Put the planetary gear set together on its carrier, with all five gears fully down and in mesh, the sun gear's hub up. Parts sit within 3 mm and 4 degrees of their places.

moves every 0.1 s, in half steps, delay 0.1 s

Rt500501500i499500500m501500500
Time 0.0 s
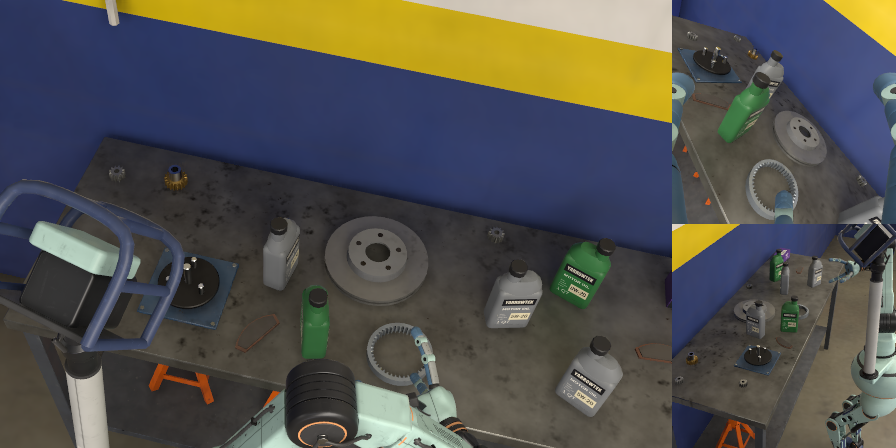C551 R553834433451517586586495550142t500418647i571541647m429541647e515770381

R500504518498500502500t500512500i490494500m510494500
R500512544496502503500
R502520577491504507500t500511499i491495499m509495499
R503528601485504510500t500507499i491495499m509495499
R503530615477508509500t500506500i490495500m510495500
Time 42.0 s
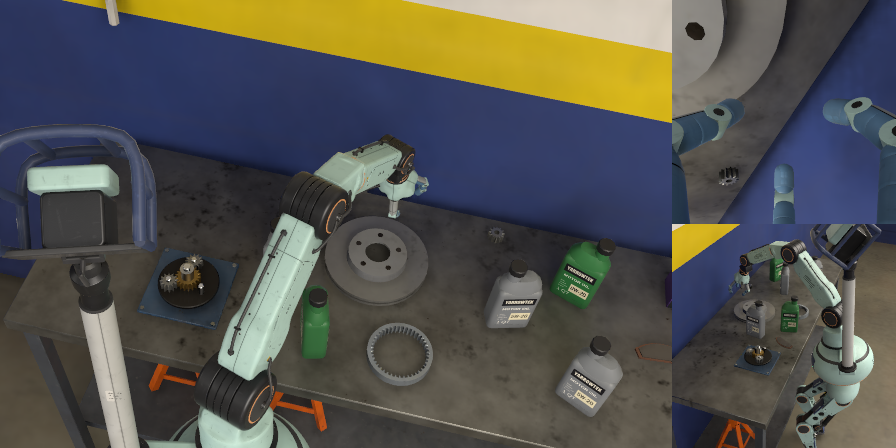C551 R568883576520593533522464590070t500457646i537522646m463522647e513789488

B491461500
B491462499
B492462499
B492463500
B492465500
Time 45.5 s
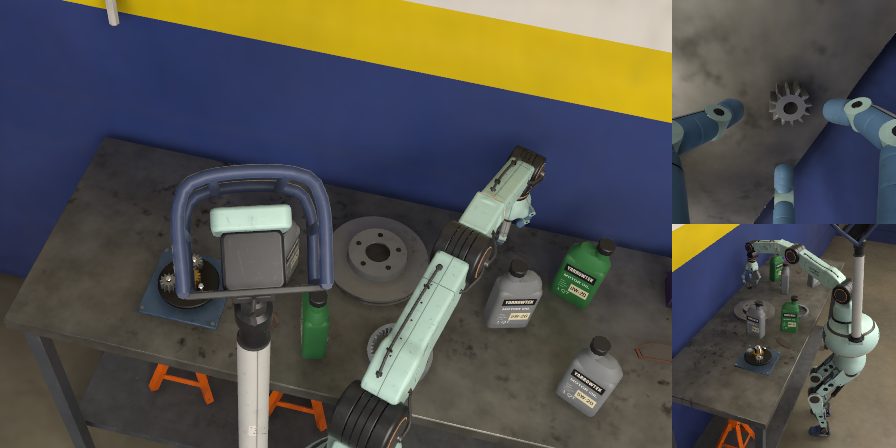C551 R633899569504600508526491596070t500457646i537522646m463522647e586822491

R495510505500510500500t500504500i496498500m504497500
R489522509502520502500
R489530509502518502500t500504500i496497500m504497500
R493534507500512500500t500504500i496497500m505498500
R496530503500506500500t500504500i496497500m505498500
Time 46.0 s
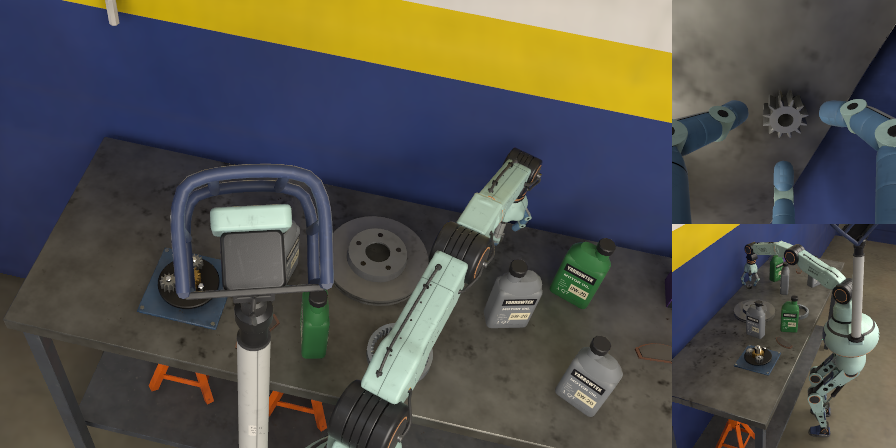C551 R631903570504600508536491593062t500460646i534520646m466519647e585824492

R498522502t500504500i496498500m505498500
R500510500t500504500i496498500m504497500
Rt500504500i496498500m504497500
Rt500504500i496498500m504497500
Rt500504500i496498500m504497500
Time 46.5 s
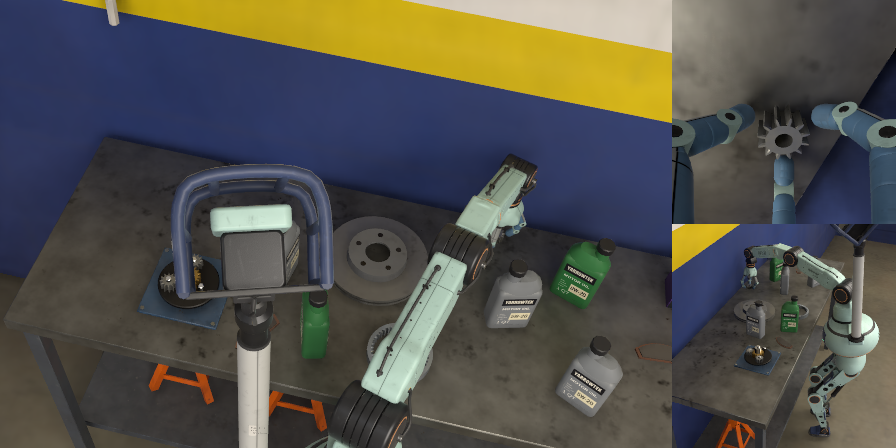C551 R630908571504600507539491592049t500466646i528516646m473516647e585826492

Rt500504500i496498500m504498500
Rt500504500i496498500m505498500
Rt500504500i496498500m505498500
Rt500504500i496498500m504497500
Rt500504500i496498500m500500499
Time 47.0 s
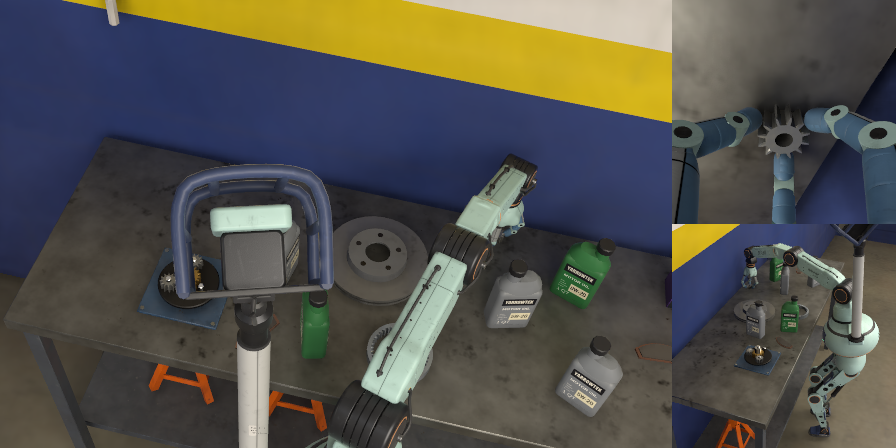C551 R631908571504600508539491592037t500472646i523513646m478513647e585826492

Rt500501500i499499500m502499499
Rt500505498i492495497m510495496
Rt500511496i485491493m518490492
Rt500514494i481489490m521488489
Rt500514494i481491490
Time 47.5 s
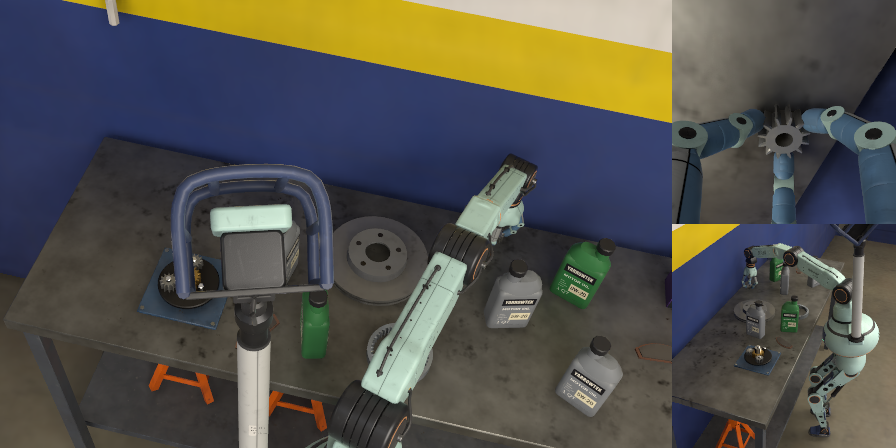C551 R631908571504600507539491592033t500475646i521511646m480512646e585826492

R500494500m519489490
R498470498i482492491
R494442497504502499500
R477432489513504494500
R459436478519504490500
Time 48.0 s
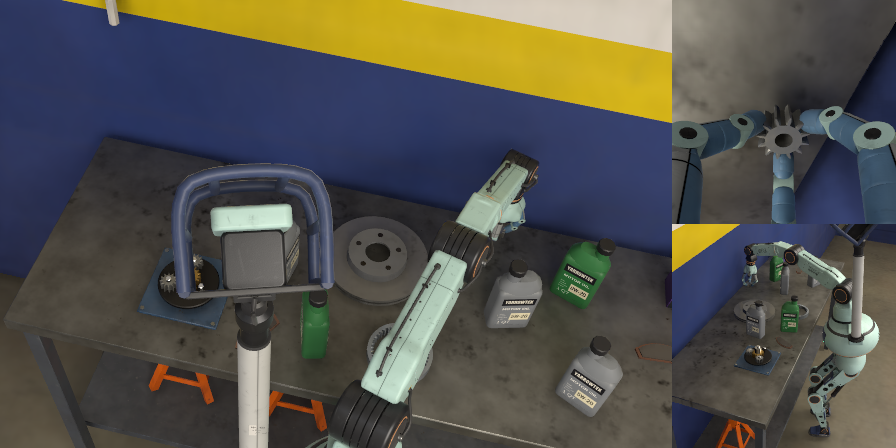C551 R630902571505599509539490591031t500476646i520511646m480511646e584821491

R447438471524506489500
R429440460528508490500
R406444449527510494500
R393446443518512500500
R389450443507512509500
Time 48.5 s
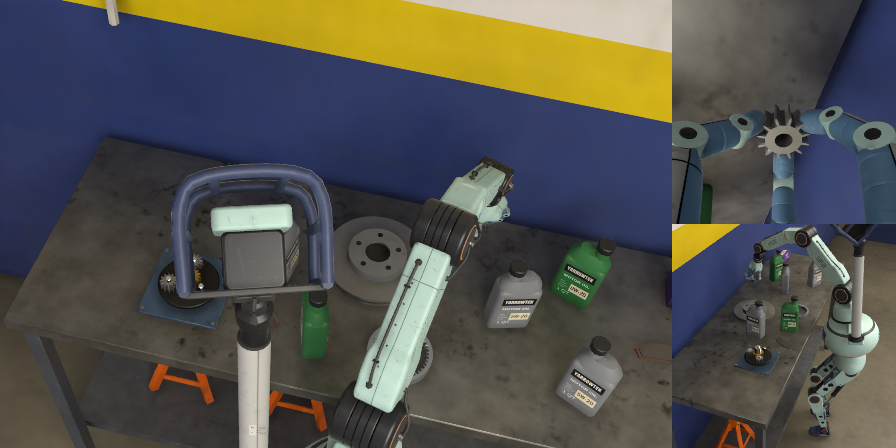C551 R614885562515594531543465583031t500476646i520511646m480511646e568786474

R392454447500512512500i482493491
R394456447498514514500
R392458447498514514500
R388458445498514514500
R388460445496514514500
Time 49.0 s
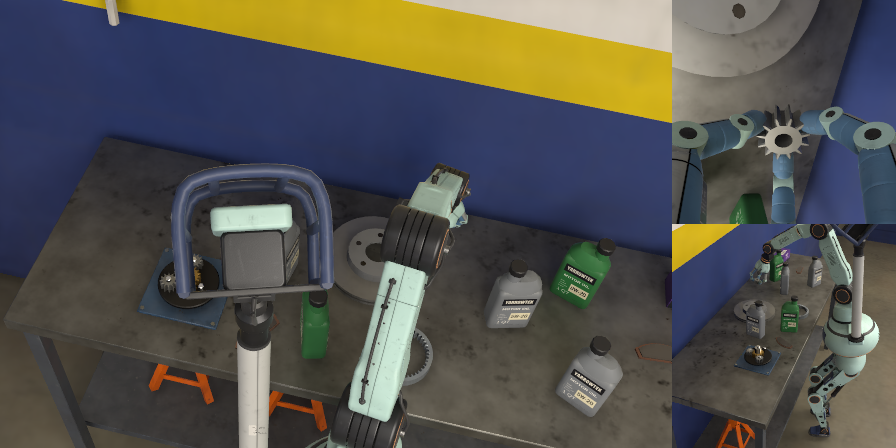C551 R583872547511593534556466575031t500476646i520511646m480511646e552769455

R388462447496512516500
R390462447496510516500
R388462447496510518500
R394466449496510516500
R403470453496508512500
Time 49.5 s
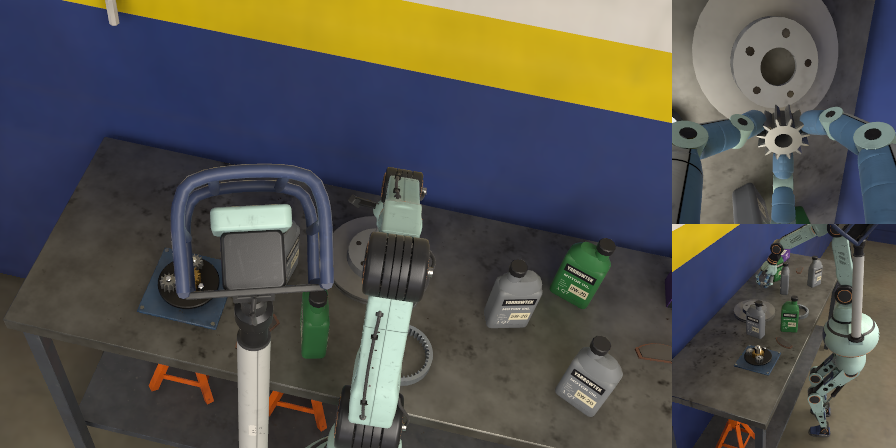C551 R553861532503595532568475568031t500476646i520511646m480511646e543761435

R424476464497504508500i482493492m519491491
R447482475497502506500
R471490488
hold
hold
